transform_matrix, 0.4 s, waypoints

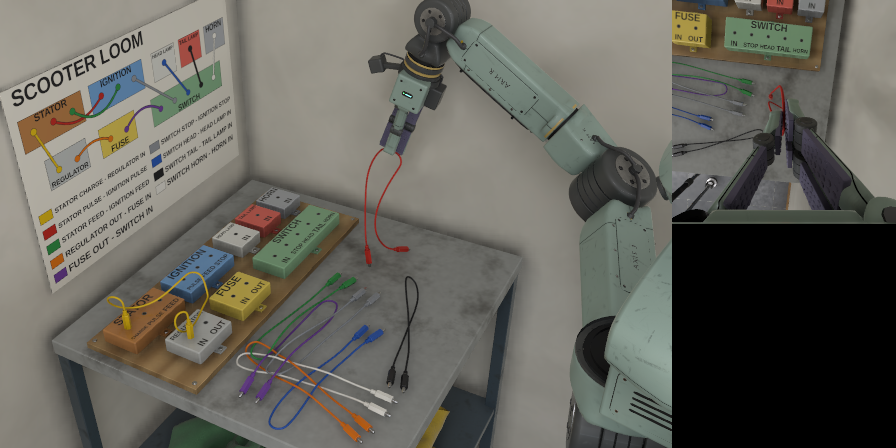R 765 -285 249, 29 8 -95, 28 -96 1, 2. Base. Camera 67 708 892, 53 -64 -56, -77 -64 -1
matrix: 0.915 0.283 0.288 0.765 0.272 -0.959 0.078 -0.285 0.298 0.007 -0.954 0.249; gripper: 0.002
base: 0.000 0.000 0.000

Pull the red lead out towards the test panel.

matrix: 0.953 0.281 0.109 0.776 0.279 -0.960 0.031 -0.164 0.114 0.001 -0.994 0.135; gripper: 0.000
